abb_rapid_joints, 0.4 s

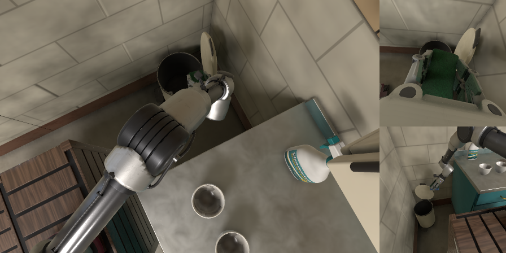R joints -23 70 73 71 36 68, 861 298 654, 9 64 -76, 97 -23 -7, 54. Camera 681 -1 1664, 6 14 -99, 89 -45 -1
MoveAbsJ [-23.0,69.7,73.4,71.3,35.9,67.6], vmax, fine, tool0;
g_MoveTo 54.1;

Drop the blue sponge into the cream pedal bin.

MoveAbsJ [-27.9,82.4,59.7,74.1,32.0,69.7], vmax, fine, tool0;
g_MoveTo 52.7;
